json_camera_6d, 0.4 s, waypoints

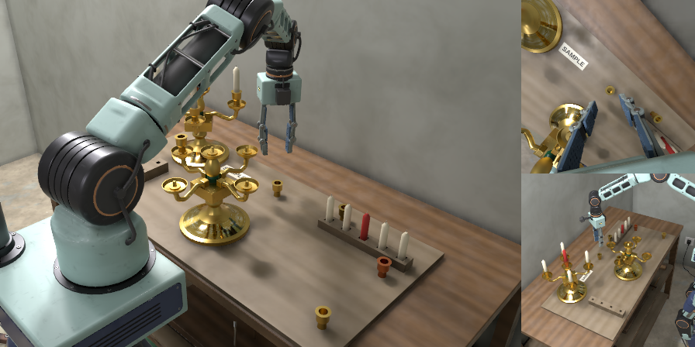R 40 -72 1386, -2 86 51, 98 -10 20, 50. Base. Camera 1613, 1 -86 -51
{"arm": {"position": [0.040, -0.072, 1.386], "rotation": [-0.220, -0.499, 0.838, 0.975, -0.096, 0.199], "gripper": 0.050}, "base": [0.000, 0.000, 0.000]}

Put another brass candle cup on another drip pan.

{"arm": {"position": [0.044, 0.024, 1.444], "rotation": [-0.270, -0.501, 0.822, 0.963, -0.126, 0.239], "gripper": 0.050}, "base": [0.000, 0.000, 0.000]}
